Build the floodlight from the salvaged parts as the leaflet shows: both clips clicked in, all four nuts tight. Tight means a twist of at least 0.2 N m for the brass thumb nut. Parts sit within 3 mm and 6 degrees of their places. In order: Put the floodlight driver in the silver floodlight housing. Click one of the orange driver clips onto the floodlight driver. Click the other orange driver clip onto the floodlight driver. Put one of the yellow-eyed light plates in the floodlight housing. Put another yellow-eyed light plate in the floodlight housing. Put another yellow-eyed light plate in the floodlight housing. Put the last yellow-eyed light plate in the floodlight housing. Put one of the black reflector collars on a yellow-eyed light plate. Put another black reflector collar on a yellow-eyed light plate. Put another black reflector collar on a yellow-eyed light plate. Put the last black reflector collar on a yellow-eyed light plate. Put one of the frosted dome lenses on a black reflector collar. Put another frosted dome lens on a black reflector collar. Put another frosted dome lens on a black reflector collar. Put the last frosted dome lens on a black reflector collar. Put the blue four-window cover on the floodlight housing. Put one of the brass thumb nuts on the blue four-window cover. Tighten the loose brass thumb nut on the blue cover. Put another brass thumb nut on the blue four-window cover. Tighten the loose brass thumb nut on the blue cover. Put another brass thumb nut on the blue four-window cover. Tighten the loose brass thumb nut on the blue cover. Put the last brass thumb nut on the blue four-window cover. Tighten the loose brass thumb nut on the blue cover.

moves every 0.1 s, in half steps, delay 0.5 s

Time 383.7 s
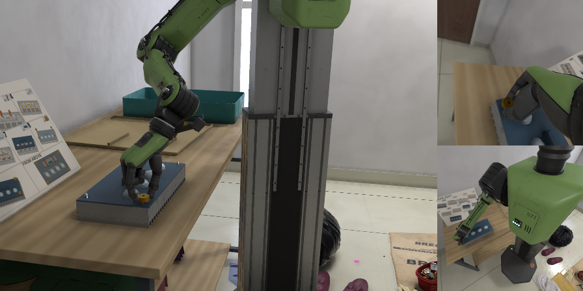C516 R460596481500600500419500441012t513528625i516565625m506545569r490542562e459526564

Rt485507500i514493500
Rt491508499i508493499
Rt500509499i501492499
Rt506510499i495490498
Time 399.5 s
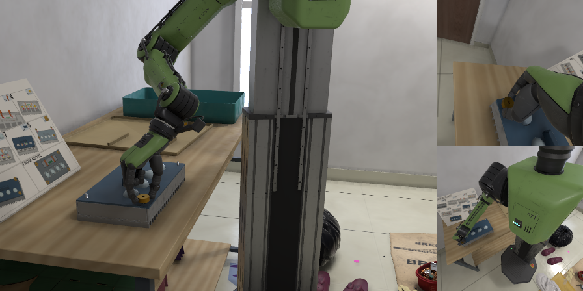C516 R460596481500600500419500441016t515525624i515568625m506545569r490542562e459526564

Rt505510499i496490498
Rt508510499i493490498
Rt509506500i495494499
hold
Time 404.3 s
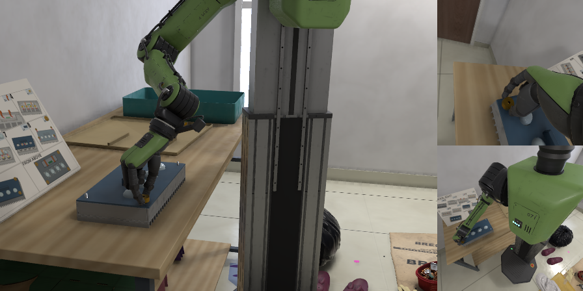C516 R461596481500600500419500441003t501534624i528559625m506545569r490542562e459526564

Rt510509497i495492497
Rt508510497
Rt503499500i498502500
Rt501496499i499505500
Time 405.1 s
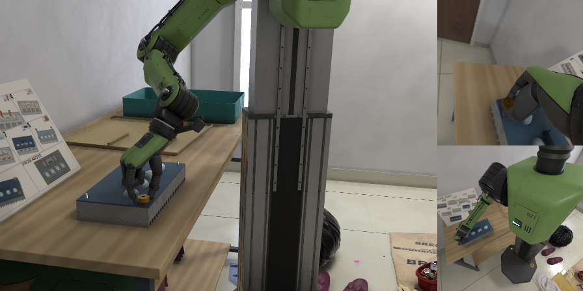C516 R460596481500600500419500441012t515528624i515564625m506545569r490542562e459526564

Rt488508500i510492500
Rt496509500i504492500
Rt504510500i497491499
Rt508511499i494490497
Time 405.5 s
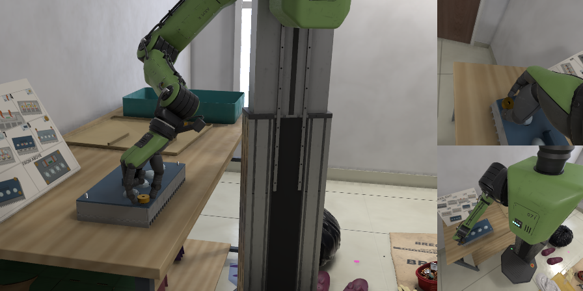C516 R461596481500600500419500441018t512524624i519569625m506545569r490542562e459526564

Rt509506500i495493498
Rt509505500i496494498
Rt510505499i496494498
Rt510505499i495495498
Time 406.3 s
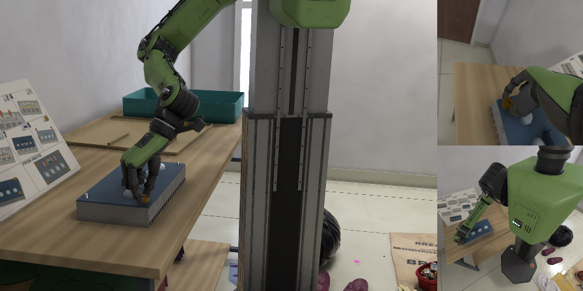C516 R461596481500600500419500441003t502533624i528559625m506545569r490542562e459526564

Rt509510497
Rt504500500i498501500
Rt502497500i499504500
Rt501496500i499505500
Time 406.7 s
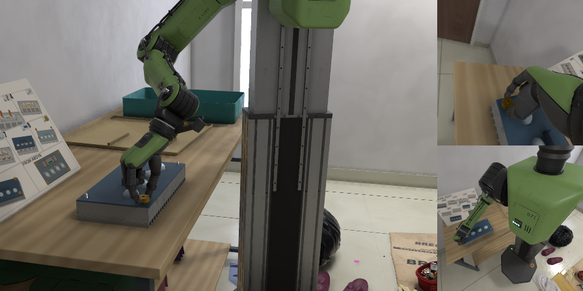C516 R460596481500600500419500441009t508530624i521563625m506545569r490542562e459526564

Rt497497500i503504500
R500502500t491500500i509500500
Rt486505500i514496500
Rt486508500i513493500
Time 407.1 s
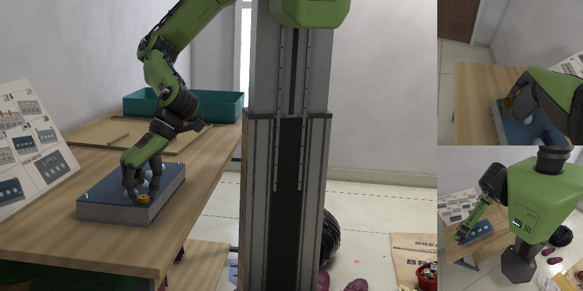C516 R460596481500600500419500441013t514527624i516565625m506545569r490542562e459526564

Rt493508500i507492500
Rt501509499i499491499
Rt507510499i494490498
Rt508510499i494490498
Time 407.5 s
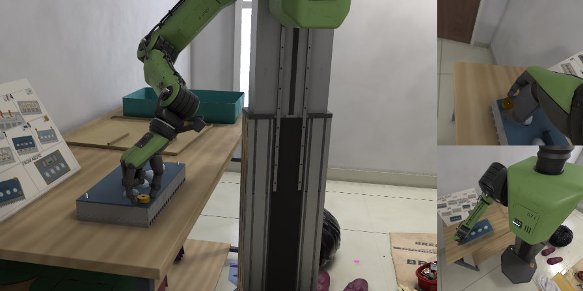C516 R460596481500600500419500441017t509525624i522569625m506545569r490542562e459526564

Rt509506500i496494498
Ri496494498
Rt510505499i495495497
Rt511506498i494495497
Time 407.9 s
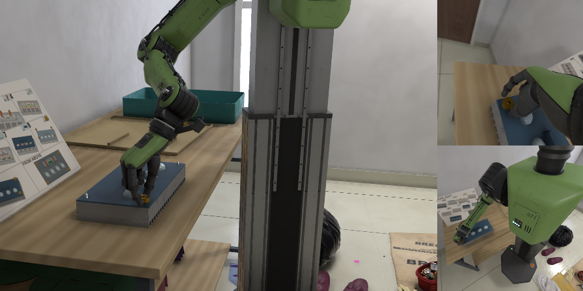C516 R460596481500600500419500441003t500534624i530559625m506545569r490542562e459526564

Rt512506498i494494497
Rt512507498i494493498
Rt511509497i494493497
Rt510510497i495492497
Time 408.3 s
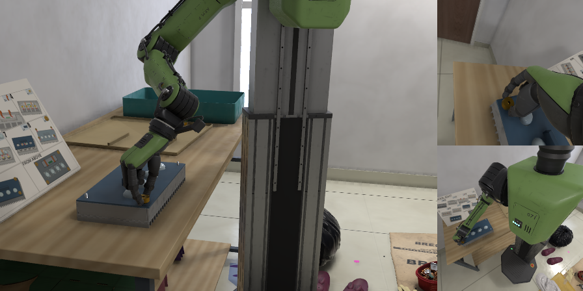C516 R460596481500600500419500441005t502533624i527560625m506545569r490542562e459526564

hold
Rt502498500i498503500
Rt501496499i499506500
Rt499496499i501505500
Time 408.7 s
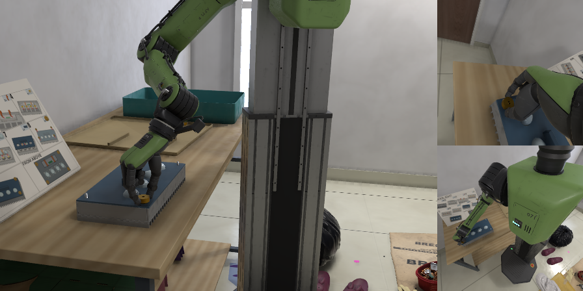C516 R460596481500600500419500441011t510529624i519564625m506545569r490542562e459526564

Rt494499500i507502500
Rt487503500i512497500
Rt485507500i514493500
Rt490508500i510492500
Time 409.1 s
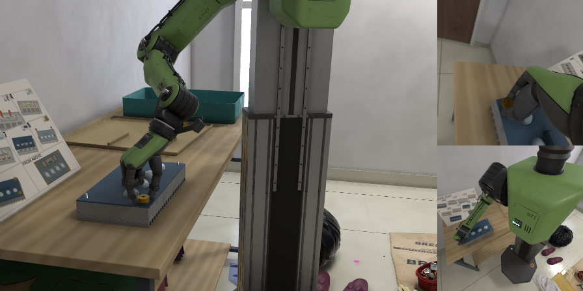C516 R460596481500600500419500441015t515526624i515567625m506545569r490542562e459526564

Rt498509500i503492499
Rt505510500i496491499
Rt508510499i494490498
Rt509507500i495493499
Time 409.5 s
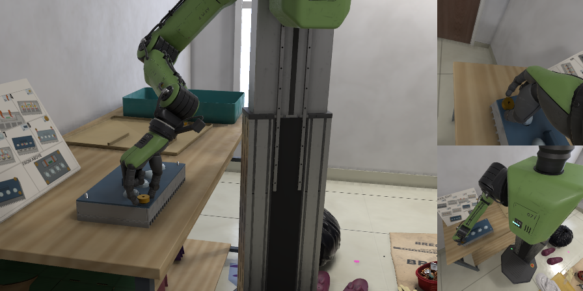C516 R460596481500600500419500441013t503527624i527566625m506545569r490542562e459526564

Ri496494498
Rt509506499i495495497
Rt510506498i494495497
Rt511506498i493495497
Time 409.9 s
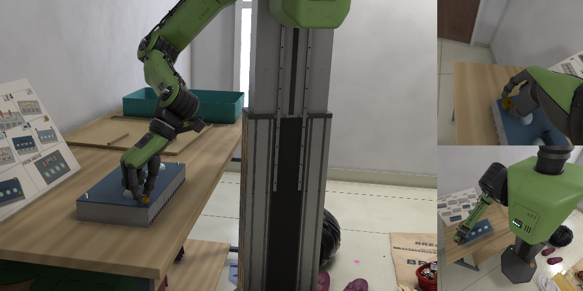C516 R461596481500600500419500441002t500534624i529559625m506545569r490542562e459526564

Rt512507498i493494498
Rt512508497i494493497
Rt511509497i495492497
hold
Rt503500500i498502500
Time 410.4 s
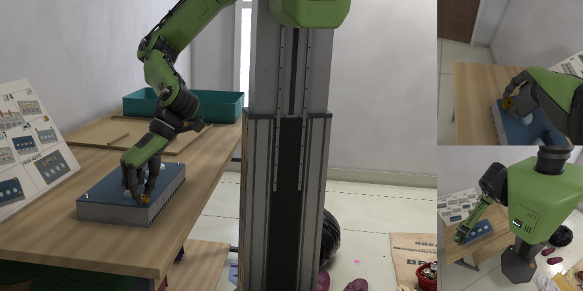C516 R460596481500600500419500441007t504531624i525561625m506545569r490542562e459526564

Rt501497500i499505500
Rt500496499i500505500
Rt496498499i504503500
Rt489501500i510499500
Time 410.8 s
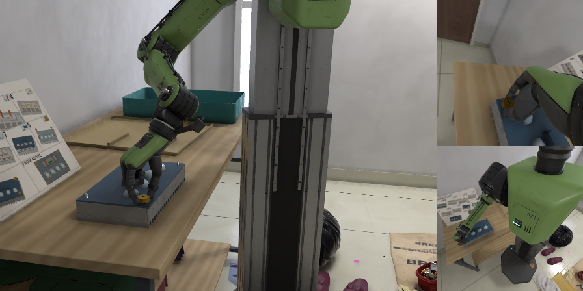C516 R460597481500600500419500441011t513528624i516564625m506545569r490542562e459526564

Rt485505500i514495500
Rt487508500i513493500
Rt495508500i506492500
Rt503510500i498491499
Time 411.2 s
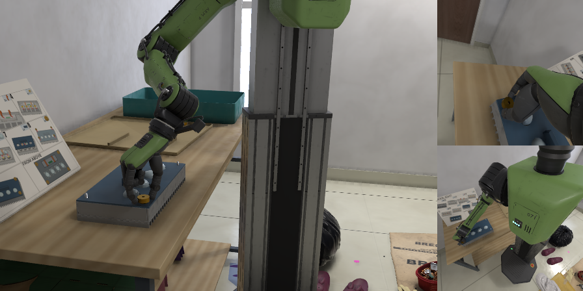C516 R460596481500600500419500441017t514525624i516569625m506545569r490542562e459526564

Rt508511500i494489498
Rt509507500i494492498
Rt509506499i495494498
Rt509506499
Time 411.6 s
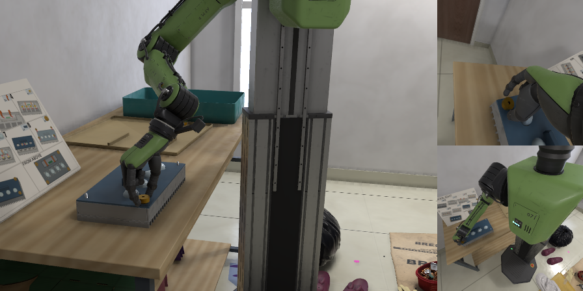C516 R460596481500600500419500441009t498530624i531564625m506545569r490542562e459526564

Rt510506498i495495497
Rt511506498i494495497
Rt512506498i494495497
Rt512508498i494493498
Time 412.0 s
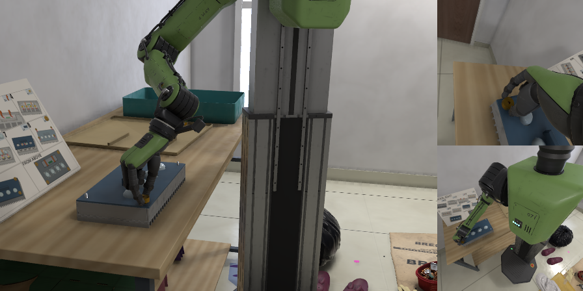C516 R461596481500600500419500441003t501534625i528559625m506545569r490542562e459526564

Rt511509498i494492498
Rt509510497
Rt504500500i496501500
Rt502498499i498503499
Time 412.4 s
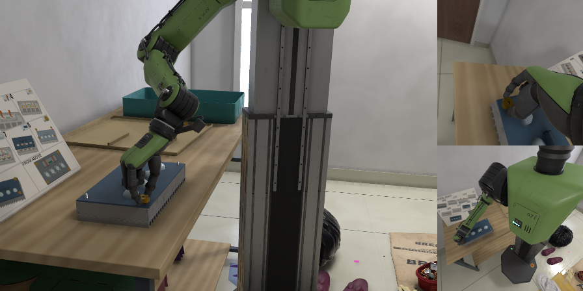C516 R460596481500600500419500441008t505530624i524562625m506545569r490542562e459526564

Rt501496500i499505500
Rt499497500i503504500
Rt492500500i508501500
Rt486504500i513496500
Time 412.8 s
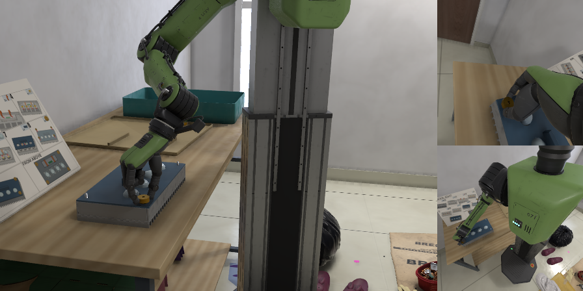C516 R460596481500600500419500441012t514528624i516565626m506545569r490542562e459526564

Rt485508500i513493500
Rt491508500i508493500
Rt500509499i501492499
Rt507510499i496490498
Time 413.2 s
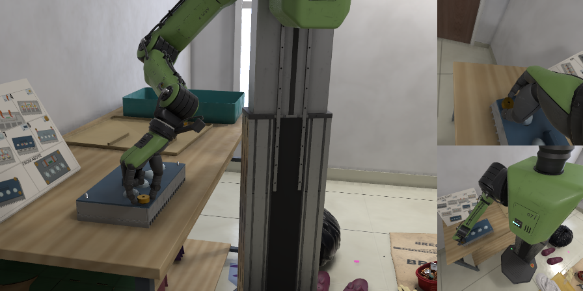C516 R460596481500600500419500441018t514524624i517569626m506545569r490542562e459526564

Rt509510498i494490497
Rt509506500i495494498
hold
Rt509505499i495495498
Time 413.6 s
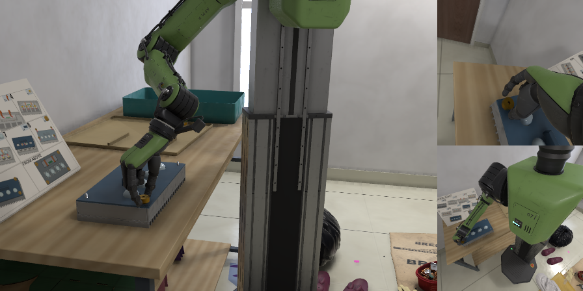C516 R460596481500600500419500441007t498531625i531562626m506545569r490542562e459526564

Rt511506498i495495497
Rt512506498i494495497
Rt512507498i494494497
Rt512508498i494493498
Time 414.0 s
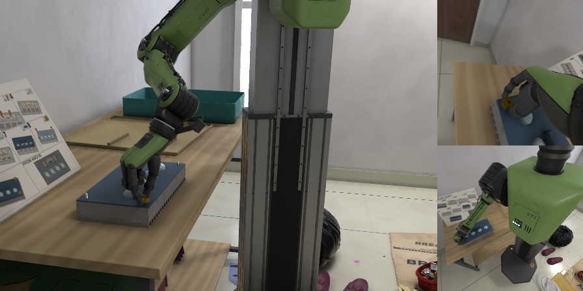C516 R460596481500600500419500441003t501534624i528559625m506545569r490542562e459526564

Ri495492498
Rt509510497
Rt503499500i497502500
Rt502496500i499505500
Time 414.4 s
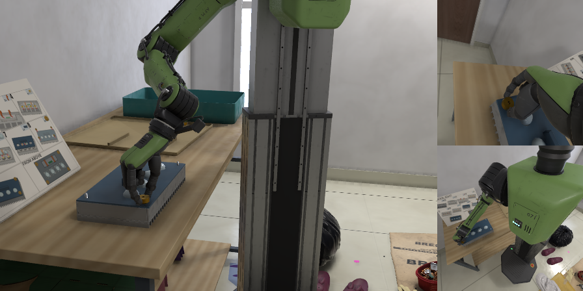C516 R460597481500600500419500441009t506530624i523563625m506545569r490542562e459526564

Rt500496500i500505500
R503500499t495498500i505503500
Rt488502500i511498500
Rt485506500i514494500
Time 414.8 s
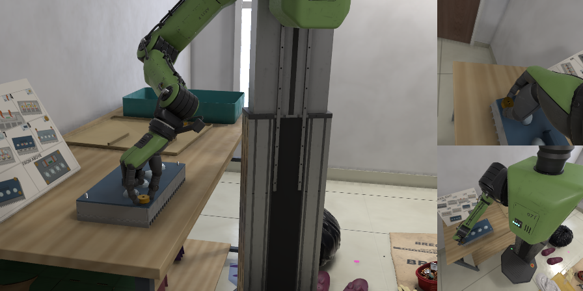C516 R460596481500600500419500441012t514528624i516565625m506545569r490542562e459526564

Rt489509499i511492499
Rt496509499i504492499
Rt504510499i497491498
Rt508510499i494490498
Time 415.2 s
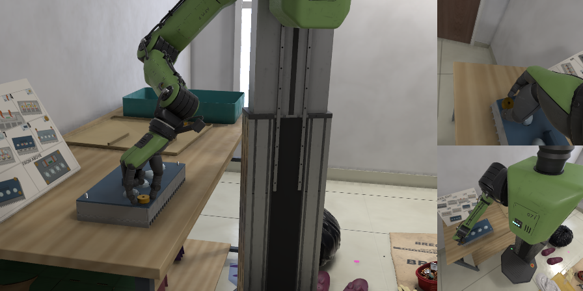C516 R461596480500600500419500441018t512524625i519569626m506545569r490542562e460527564

Rt509507500i495493499
R500500500t509506500
Rt509506499i495494498
Rt510506498i495495497
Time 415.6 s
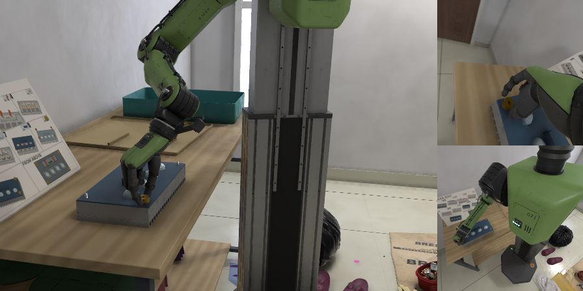C516 R461596480500600500419500441004t499533624i531560625m506545569r490542562e460527564

Rt511506498i494495497
Rt512507498i494494497
Rt512508498i494494498
Rt511509497i494492497
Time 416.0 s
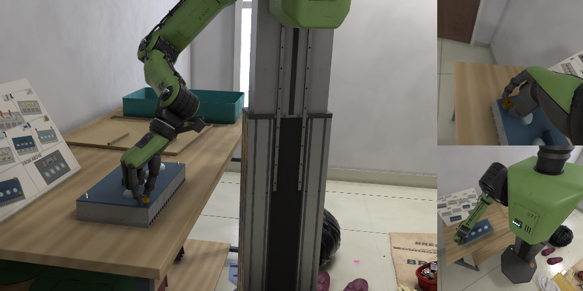C516 R461596481500600500419500441003t502534624i528559626m506545569r490542562e459526564

Rt509510497
Rt504500500i496501500
Rt502497500i499504500
R500500500500502500500t501496500i500505500
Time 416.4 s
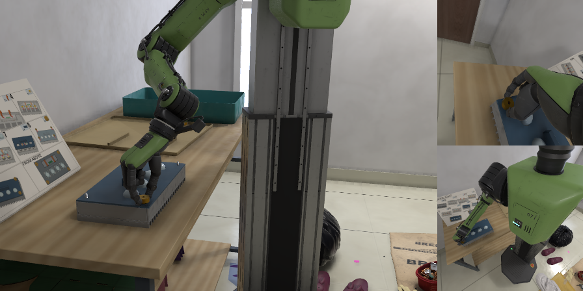C516 R461596481500600500419500441009t507529624i522563625m506545569r490542562e459526564

Rt497497500i503503500
Rt490500500i509500500
Rt485505500i513496500
Rt486508500i513493500
